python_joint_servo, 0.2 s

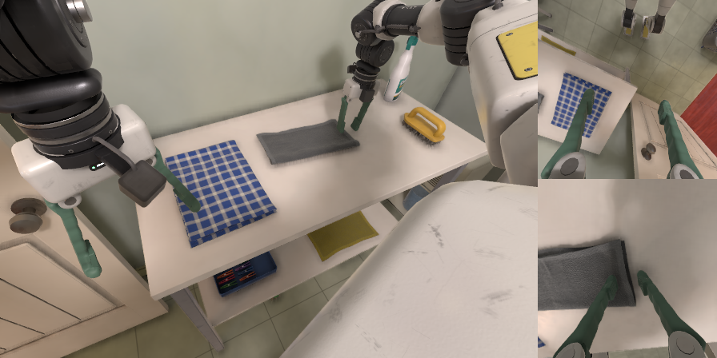R joints 128 60 -129 47 -69 29 -76, 535 -744 885, 2 7 -100, -41 -91 -7, 40. L joints 161 -5 -105 101 -62 37 -160, 430 -56 1118, 0 0 -100, 0 100 0, 124. Torso joints 430. Camera 184 -54 1418, 49 -46 -74, -68 -73 0
right.servo_j([2.241, 1.053, -2.253, 0.814, -1.198, 0.498, -1.326])
right.gripper.move(0.040)
left.servo_j([2.810, -0.094, -1.833, 1.764, -1.081, 0.645, -2.789])
left.gripper.move(0.124)
torso.move(0.430)

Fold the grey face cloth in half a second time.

right.servo_j([2.203, 1.054, -2.240, 0.813, -1.164, 0.496, -1.312])
left.servo_j([2.810, -0.093, -1.832, 1.765, -1.081, 0.645, -2.788])
